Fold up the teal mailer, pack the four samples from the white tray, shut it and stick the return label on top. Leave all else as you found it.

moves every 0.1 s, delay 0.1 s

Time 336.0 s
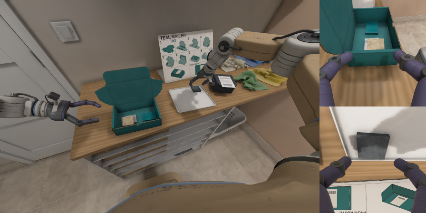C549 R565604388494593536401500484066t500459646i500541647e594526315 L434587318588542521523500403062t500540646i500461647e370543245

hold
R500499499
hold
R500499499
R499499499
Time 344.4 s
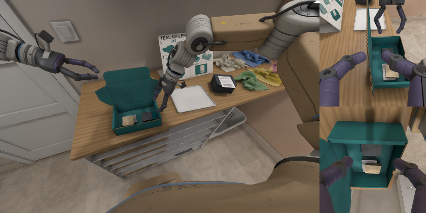C549 R503586332459591491523500403062t500461646i500539647e585512315 L443552339584550520524499403027t500523646i500479646e390519266

R541480498498499505500 L524513505
R526487498 L515508502
R510494499499500501500 L506502500i500499500
hold
hold
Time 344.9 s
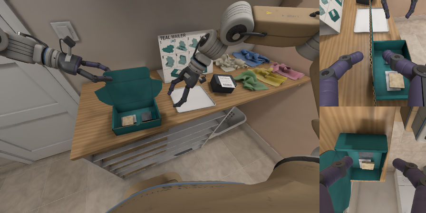C549 R517580332453588489524500403062t500461646i500539647e597512311 L451556342584550520524499403029t500523646i500477646e391523268

hold
hold
R500499498 L500499497
R499499498 L500499497
hold
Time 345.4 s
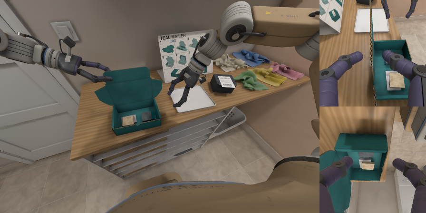C549 R517580332454588488524500403062t500461646i500539647e597512311 L451556342584550521524499403030t500523646i500477646e391523268

hold
hold
R504487513500500501500t500512500i500488500 Lt500495500i500505500
R506476528500500502500
R502471536499500503500t500512500i500488500 Lt500495500
R496472537499500503500t500503499i500495499 Lt500495500i500505500
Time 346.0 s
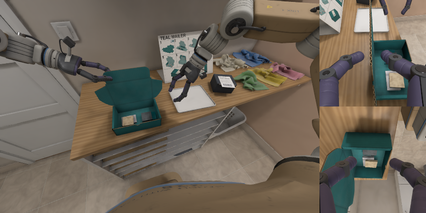C549 R518572342451586487524499403039t500473646i500528647e593509311 L451556342584550521524499403021t500518646i500481646e391523268

R488474536500500503500t500512497i500482495 Lt500495500i500505500
R484478533500500502500t500504499i500494498 Lt500495500i500505500
R488486520t500512497i500483495 Lt500495500i500505500
R494493507501500500500t500496502i500505503 Lt500495500i500505500
Ri500507503 Lt500495500i500505500
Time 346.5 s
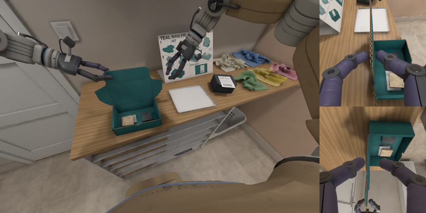C549 R513564355449585486525499403014t500483644i500514643e577504313 L451556342584550521524499403007t500511646i500487647e391523268

Lt500495500i500505500
Lt500496500i500505500
L501499497501500500500t500496498i500507497
L501500494508500502500t500486492i500521488
L502500490515500504500t500478486i500533478e477513483
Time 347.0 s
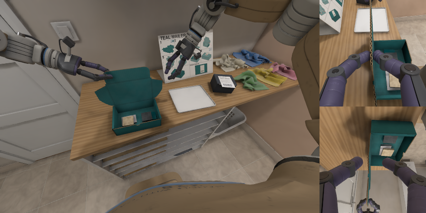C549 R513564355449585487525500403030t500477646i500523647e577504313 L451556341583550523524504403000t500507646i500492646e389524266

L501500488518500505500t500476485i500535476e474513480
L501500487519500505500t500476485
L501501487519500504500
L502502487519500504500
L502503488519500505500t500477486
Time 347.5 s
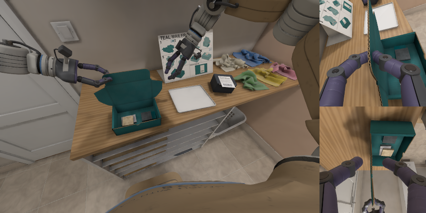C549 R513564355449585487525500403030t500476646i500523647e577504313 L452557336579546539523537410000t500505645i500492646e376531255

L502504488519500505500
L502504488519500505500
L502505488519500505500
L501506491519500505500
L501508492519500505500
